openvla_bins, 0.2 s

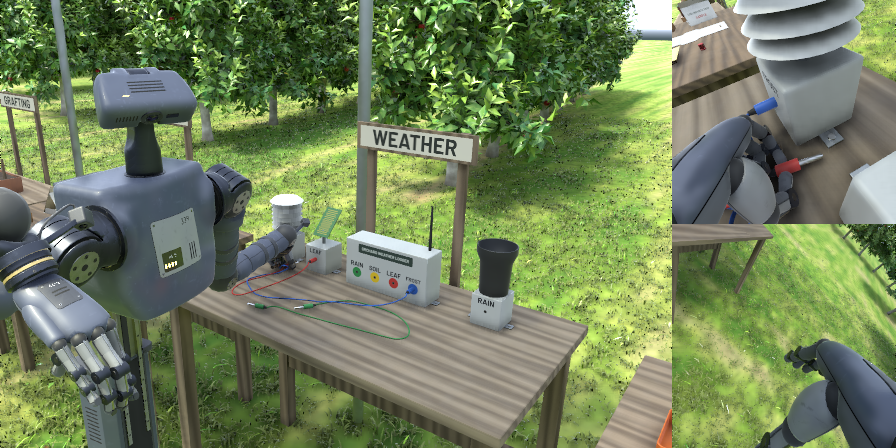R -295 189 708, 0 95 32, 89 15 -43, 96, tips 15 -12 123, 21 106 124, 4 106 125, -13 107 122, -28 104 102. L -169 156 2060, 29 77 56, 70 23 -67, 2, tips 18 -34 106, 19 -57 108, 7 -44 64, -10 -41 58, -21 -40 52. Base. Camera 807, 0 -95 -32

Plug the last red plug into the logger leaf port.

128 128 128 128 128 128 255 128 128 128 128 128 128 128 128 128 128 128 128 128 128 128 123 124 112 128 128 128 0 128 129 129 128 127 129 128 127 128 128 128 128 128 128 128 128 128 128
